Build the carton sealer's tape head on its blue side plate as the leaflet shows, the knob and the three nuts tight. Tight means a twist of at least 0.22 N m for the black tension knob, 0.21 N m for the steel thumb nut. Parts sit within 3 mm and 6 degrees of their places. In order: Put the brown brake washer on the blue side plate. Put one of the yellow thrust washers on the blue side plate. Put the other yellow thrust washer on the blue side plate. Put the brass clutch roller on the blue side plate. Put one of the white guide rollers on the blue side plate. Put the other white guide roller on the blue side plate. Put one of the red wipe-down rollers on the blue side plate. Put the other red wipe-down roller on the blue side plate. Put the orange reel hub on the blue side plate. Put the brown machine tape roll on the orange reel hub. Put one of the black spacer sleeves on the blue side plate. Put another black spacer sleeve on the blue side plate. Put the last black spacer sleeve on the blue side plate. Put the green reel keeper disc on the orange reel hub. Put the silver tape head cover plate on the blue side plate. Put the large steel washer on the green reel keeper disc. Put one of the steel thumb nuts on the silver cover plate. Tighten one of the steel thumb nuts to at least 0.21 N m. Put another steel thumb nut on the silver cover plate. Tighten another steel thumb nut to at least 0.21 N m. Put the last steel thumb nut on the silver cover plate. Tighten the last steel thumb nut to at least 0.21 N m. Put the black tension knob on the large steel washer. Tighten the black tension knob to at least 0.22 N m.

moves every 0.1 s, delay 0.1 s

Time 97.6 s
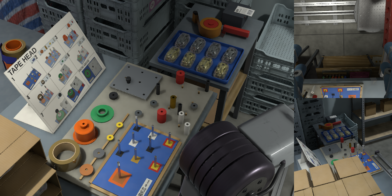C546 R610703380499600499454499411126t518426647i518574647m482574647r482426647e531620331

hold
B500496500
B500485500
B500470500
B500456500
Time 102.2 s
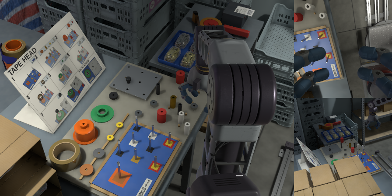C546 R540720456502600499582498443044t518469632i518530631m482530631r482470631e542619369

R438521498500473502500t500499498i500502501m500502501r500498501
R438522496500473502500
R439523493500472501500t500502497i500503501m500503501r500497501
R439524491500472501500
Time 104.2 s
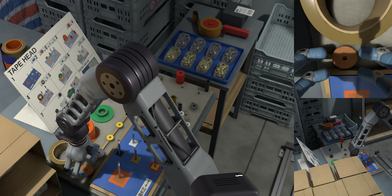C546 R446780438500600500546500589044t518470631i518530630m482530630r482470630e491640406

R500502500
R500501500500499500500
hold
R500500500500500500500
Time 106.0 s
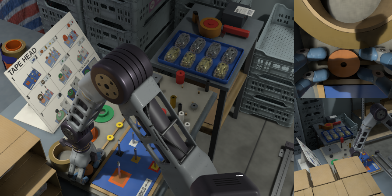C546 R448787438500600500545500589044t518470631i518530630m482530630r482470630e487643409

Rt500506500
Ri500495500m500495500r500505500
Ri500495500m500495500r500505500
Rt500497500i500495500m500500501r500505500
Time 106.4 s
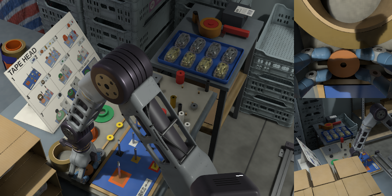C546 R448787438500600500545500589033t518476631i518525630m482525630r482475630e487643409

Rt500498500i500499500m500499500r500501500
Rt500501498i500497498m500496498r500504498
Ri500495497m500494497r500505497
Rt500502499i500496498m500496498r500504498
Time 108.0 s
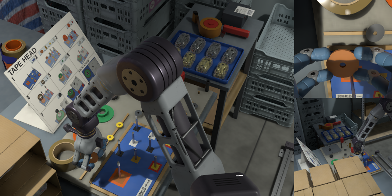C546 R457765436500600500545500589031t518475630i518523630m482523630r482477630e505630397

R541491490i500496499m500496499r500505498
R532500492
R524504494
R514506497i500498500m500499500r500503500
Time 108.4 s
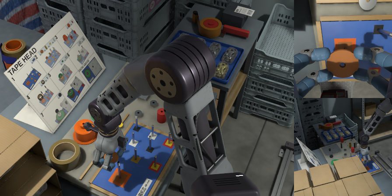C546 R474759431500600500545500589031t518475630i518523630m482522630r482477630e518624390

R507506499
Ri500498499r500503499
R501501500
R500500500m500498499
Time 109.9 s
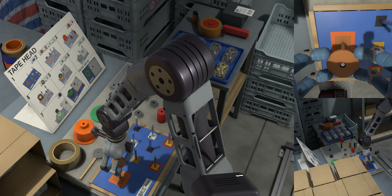C546 R478765431500600500545500589031t518475630i518523630m482523630r482477630e517624392

R500506499
R500506500
R500506500
R500506500
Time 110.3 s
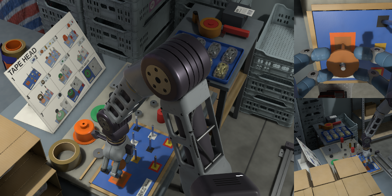C546 R478767430500600500545500589031t518475630i518523630m482523630r482477630e515625394

R500505500
hold
hold
hold
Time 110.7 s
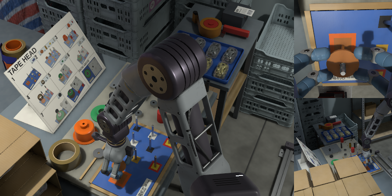C546 R478769430500600500545500589031t518475630i518523630m482523630r482477630e514626395

hold
R500505500
R500511500
R500517500
R500520500
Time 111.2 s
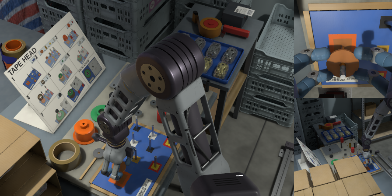C546 R478771431500600500545500589031t518475630i518523630m482523630r482477630e512627397

R500522500
R500521500
R500517500
R500513500
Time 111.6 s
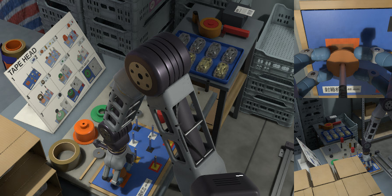C546 R478780431500600500545500589031t518476630i518523630m482523630r482477630e506631403

R500509500
R500506500
hold
hold
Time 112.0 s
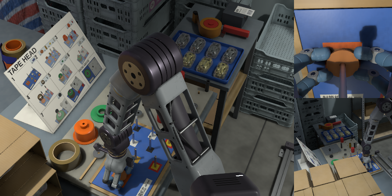C546 R478784431500600500545500589031t518476630i518523630m482523630r482477630e503633406

Ri500497499m500497499r500504498
R500502500i500496499m500496499r500505498
R500504500
R500504500
R500500499
Rt500502499
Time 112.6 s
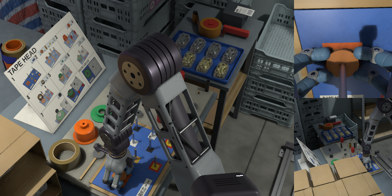C546 R478784431500600500545500589031t518475630i518523630m482522630r482477630e503633406

hold
R500501500
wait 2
Rt500501499i500498499m500498499r500502499
R500500500t500500501i500499500m500499500r500501500
Rt500499500i500501500m500501500r500499500
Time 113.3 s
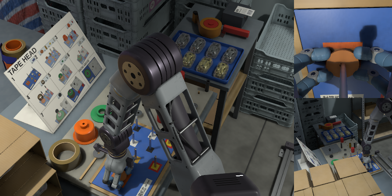C546 R478784430500600500545500589031t518476630i518523630m482523630r482477630e503633406

Rt500499500
Rt500499500i500501500m500501500r500499500
Rt500498500i500502500m500502500r500499500
Rr500499500
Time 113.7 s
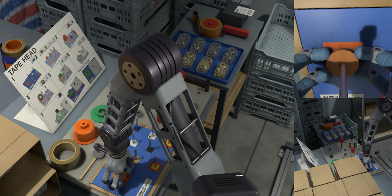C546 R478784430500600500545500589033t518475630i518524630m482524631r482475630e503633405

Rr500499500
R500498500
R500494500m500501500
R500485500t500501500i500501500
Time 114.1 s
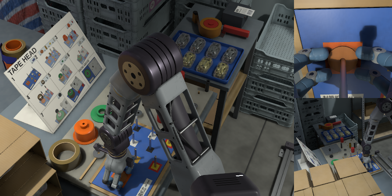C546 R478784430500600500545500589037t518473630i518526631m482526631r482474630e503633405

R500475499
R500466500t500501501
R500464500
R500466500
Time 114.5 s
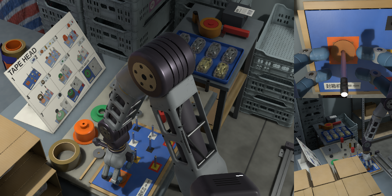C546 R478774430500600501545499589037t518474630i518526631m482526631r482474630e510628399

R500472500
R500482500
R500492500
hold
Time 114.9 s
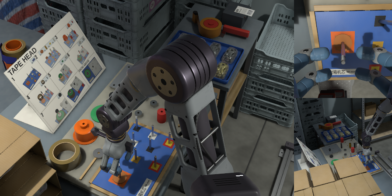C546 R478763430500600501545499589037t518474631i518527631m482526631r482474630e519624391

hold
hold
R499495502499498500500i500499500
R499490504499494500500
R497488510500484500500
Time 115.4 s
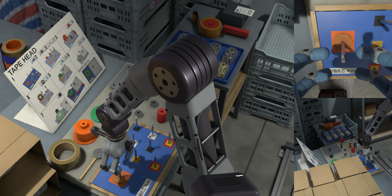C546 R478762430500600500544500590036t518474631i518526631m482526631r482474630e519624390

R495489515500473500500
R492490522500462500500
R491491527500455500500
R490495531501451500500
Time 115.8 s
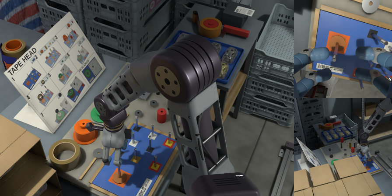C546 R476757436500600500511500599036t518474631i518526631m482526631r482474630e520623391

R490498532501450500500
R489502531501450500500
R489504531500451500500
R489506530500451500500
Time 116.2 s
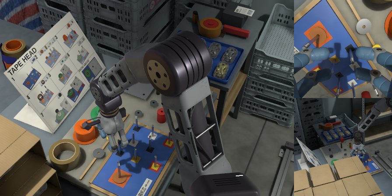C546 R472756449500600500444500583036t518474631i518526631m482526631r482474630e516626398

R490508530501450500500
R490511529501450500500
R491514528501450500500
R491518526501451500500
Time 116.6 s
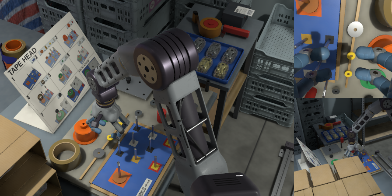C546 R467759462500600499403500526036t518474631i518526631m482526631r482474630e510631408

R492520524501451500500
R492524521501450500500
R494526518501451500500
R496526513501456500500
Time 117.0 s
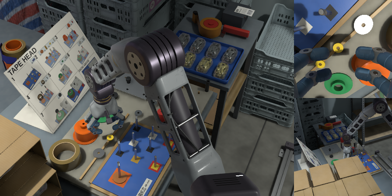C546 R464767472500600499410500457036t518474631i518526631m482526631r482474630e505638417

R497523508501462500500
R498519504500471500500
R499516502500480500500
R500512501500489500500
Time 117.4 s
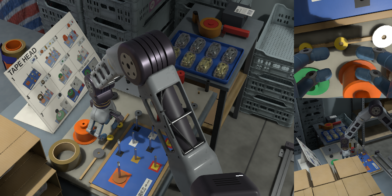C546 R463776475500600500442500418036t518474631i518526631m482526631r482474630e500644424

R500508501
R500504500500499500500
hold
hold
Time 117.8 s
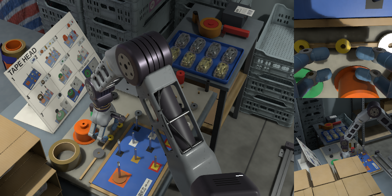C546 R462781476500600499454499411036t518474631i518526631m482526631r482474630e499647426

hold
R500501500
R500503500501500500500
R500505500
R500505499
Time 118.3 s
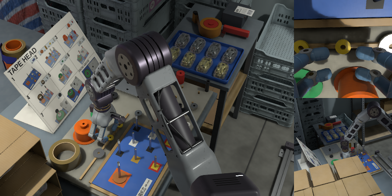C546 R462782476500600500455500411036t518474631i518526631m482526631r482474630e499647426

R500506499
R500505500
R500505500
R500505500
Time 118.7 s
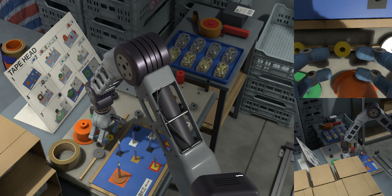C546 R462784476500600500455500411036t518474631i518526631m482526631r482474630e498648427

R500506500
R500505500
R500505500
R500505500
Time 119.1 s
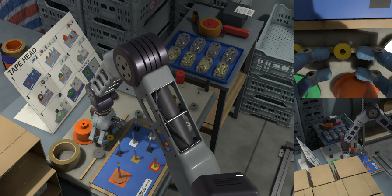C546 R462786476500600500455500411036t518474631i518526630m482526631r482474630e497649428

R500500500
Ri500501501
hold
hold
hold
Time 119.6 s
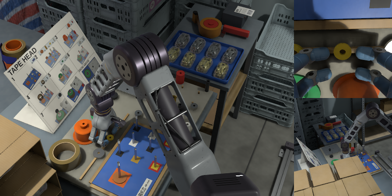C546 R462786476500600500455500411036t518474631i518526630m482526631r482474630e497649428

hold
Rt500502500i500499500m500498500r500502500
Rt500505500i500495500m500495500r500505500
hold
R500501500m500495500r500505500
Rt500502500i500495500m500495500r500505500
Rt500502500m500495500r500505500
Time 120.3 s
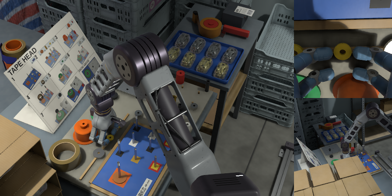C546 R462786476500600500455500411027t518479631i518521630m482522631r482479630e497649428

R500501500t500502500i500496500m500495500r500505500
Rt500503500i500496500m500495500r500505500
Rt500499500i500501500m500495500r500505500
Rm500495500r500505500
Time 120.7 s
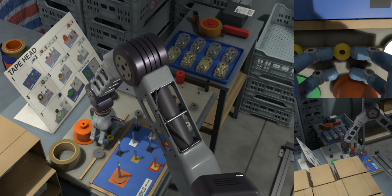C546 R462786476500600500455500411022t518480630i518518630m482516631r482484630e497649428

Ri500501500m500495500r500505500
Rm500495500r500505500
R500501500m500495500r500505500
Rm500495500r500505500
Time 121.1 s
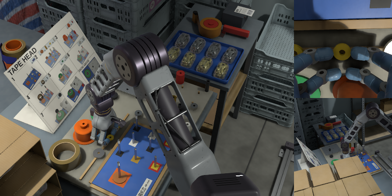C546 R462786476500600500455500411023t518480630i518519630m482510631r482490630e497649428

Rt500502501m500497500r500502500
Rt500504499i500497499m500498498r500502498
Rt500505499i500495499m500496497r500504497
Ri500495498
Rt500505499i500494498m500495498r500505498
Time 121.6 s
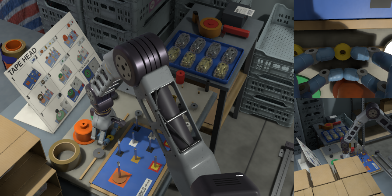C546 R462786476500600500455500411020t518482630i518518630m482506630r482494630e497649428

hold
Rr500504498
R500499500
R500494500
R501487499
R503475498500501500500
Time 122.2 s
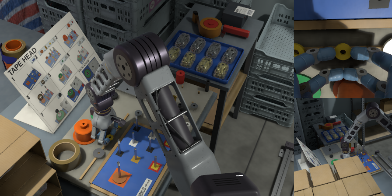C546 R462785476500600500455500411020t518483631i518518630m482506630r482494630e498649428

R508464494500502500500
R520457486500504500500
R532457477500505500500
R542465469500505500500
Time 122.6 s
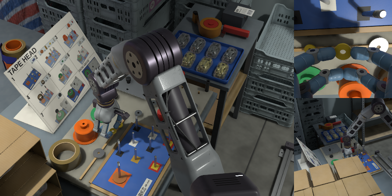C546 R468770472500600500451500413020t518483631i518518630m482506630r482494630e504640420

R547476464499505500500
R551486462499505500500
R552494462499505500500
R547502465500505499500
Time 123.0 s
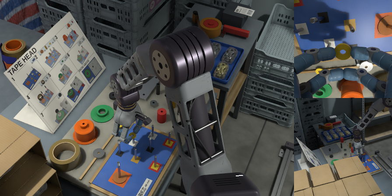C546 R488760457499600500445500417020t518483631i518518630m482506630r482494630e519628405

R540508471500504499500
R529512478499503499500
R520514485
R510513492500501499500
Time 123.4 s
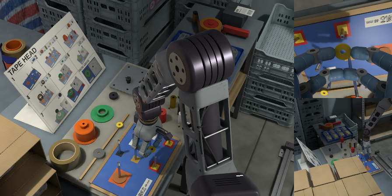C546 R503764446500600500440500420020t518483631i518518630m482506630r482494630e527624397

R504510497
hold
hold
R500500500
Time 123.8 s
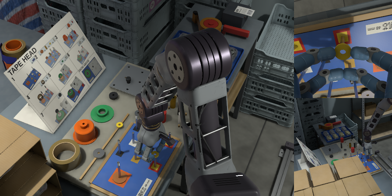C546 R505767444500600500440500420020t518483631i518518630m482506630r482494630e527624399

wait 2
R501502500
R502504500
R501505500
R500505500
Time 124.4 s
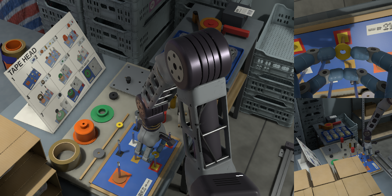C546 R505768444500600500440500420020t518483631i518518630m482506630r482494630e527624399

R500505500
R500505500
R500505500
R500504500
